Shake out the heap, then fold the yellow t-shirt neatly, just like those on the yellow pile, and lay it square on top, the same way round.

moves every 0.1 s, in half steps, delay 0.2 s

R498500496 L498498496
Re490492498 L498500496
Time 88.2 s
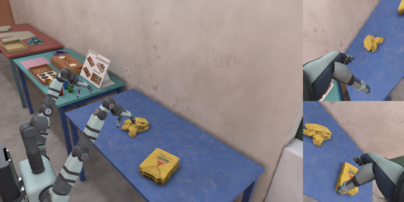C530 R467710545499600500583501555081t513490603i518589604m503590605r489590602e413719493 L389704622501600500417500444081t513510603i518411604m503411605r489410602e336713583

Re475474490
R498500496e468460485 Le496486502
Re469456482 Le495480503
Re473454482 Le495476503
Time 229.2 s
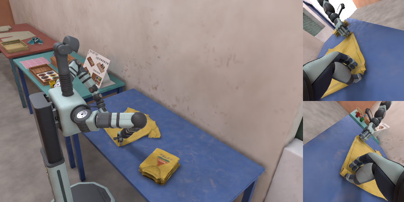C530 R450778584487599500462495592020t513523604i518556606m503556605r489556602e487682515 L414778643495599488426505567025t512479604i518442605m503442605r489441602e358677687

L501504497
R499502498
Rm500501500 Lm500498501
hold
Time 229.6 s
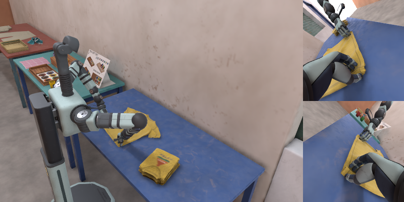C530 R450780584487599500462495592020t513523604i518556606m503555605r489556602e487684516 L415780643496599488426505567024t512479604i518442605m504443604r489442602e361680688

Rt500502500i500497500m500499500r500498500 Lt500499500i500501500m500500501r500502500
Rt500505500i500494500m500496500r500495500 Lt500496500i500504500m500503501r500505500
Lm500503501r500505500
Rt500504500i500494499m500496500r500495500 Lt500496500i500505500m500504500r500505500
Rt500504500i500494499m500496500r500495500 Lt500497500i500505500m500504500r500505500
Rt500504500i500494500m500496500r500495500 Lt500497500i500505500m500504500r500505500
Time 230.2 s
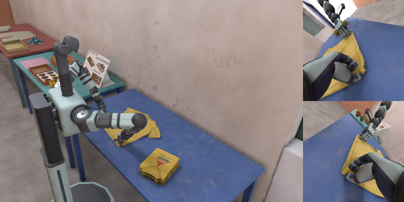C530 R450780584487599500462495592013t513527604i518551606m504552605r489552602e487684516 L415780643496599488426505567019t513476604i518445605m504446605r489446602e361680688

Rt500504500m500496500r500495500 Lt500497500i500505500m500503501r500505500
Rt500505500i500495500m500496501r500494500 Lt500497500i500505500m500503501r500506500
Rt500505500i500494499m500496500r500494500 Lt500496500i500506500m500503501r500506500
Rt500506499i500494498m500495500r500494500 Li500506500m500504501r500506500
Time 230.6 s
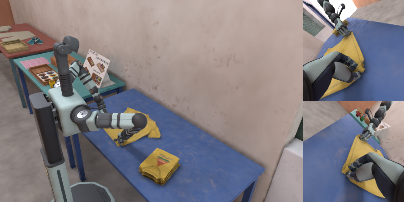C530 R450780584487599500462495592004t513530605i518545606m504548605r489546602e487684516 L415780643496599488426506567010t513473604i518450605m504451604r489451602e361680688

Rt500508499m500495500 Lt500496500i500507499m500504500r500506499
Rt500503499i500498499m500495500 Lt500495500i500508498m500505500r500506499
Rt501511496i499494498m500497498r501498499 Lt500494500m500505500
Rt503527488i498484494m500493496 Li500504499m499503500
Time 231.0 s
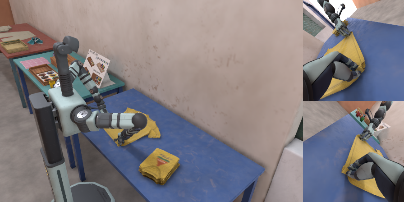C530 R450780584487599500462495592000t513531606i518543606m503544606r489540603e487684516 L415780643496599488426506567003t513471605i518455606m504455605r489458603e361680688

Rt506540476i497477487m501489493 Lt502481493i498512495m500504498
Rt507542472i497474485m501488493 Lt504466482i497520489m501509494
Lt507457471i496527483m501513492
Ri497474485 Lt507457472
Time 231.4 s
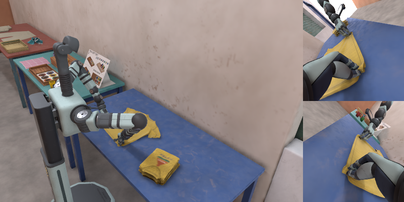C530 R450780584487599500462495592000t512534605i517543606m503542604r490539602e487684516 L415780642496599488426506567000t512470606i517458605m503457605r489462602e361679688

Li496527484
hold
hold
hold
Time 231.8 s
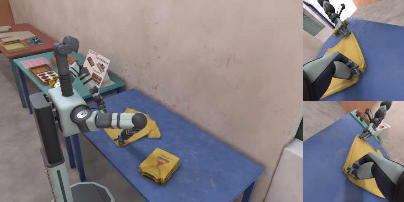C530 R450780584487599500462495592000t511537604i518540605m504544605r490539602e487684516 L415780643496599488426505567000t513469605i518458605m504458605r489462602e361680688

hold
R499498498 L494500501
R498494496 L494496501
R496486497 L493486499
R495476498 L492476497
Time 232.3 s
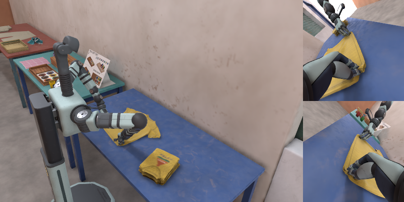C530 R450780584487599500462495592000t511537604i518540605m504544605r490539602e487684516 L415780643496599488426505567000t513469605i518458605m504458605r489462602e361679688

R495470498 L489468496
R492466497 L487466496e468486498
R487464496 L480464496e462486497
R482464496 L476466497
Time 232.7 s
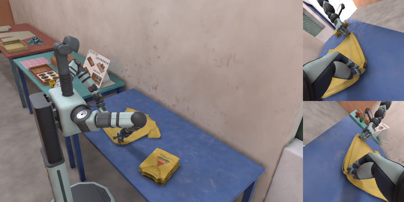C530 R449775584487599500462495592000t511537604i518540605m504544605r490538602e487681515 L413774643496599488426505567000t513469605i518458605m504458605r489462602e357676687

R479474495 L472474494
R479488493 L473486491
R479508490 L476506488
R481524489e505528502 L477524485
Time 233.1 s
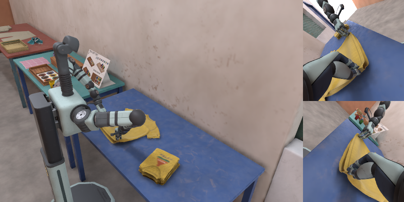C530 R446769583487599500462495592000t511537604i518540605m504544605r490538602e485676512 L408768641496599488426505567000t513469605i518458605m504458605r489462602e348674686

R484534490 L479532486
R488534490 L486532489
R491530491 L489530492
R494524492 L493526495
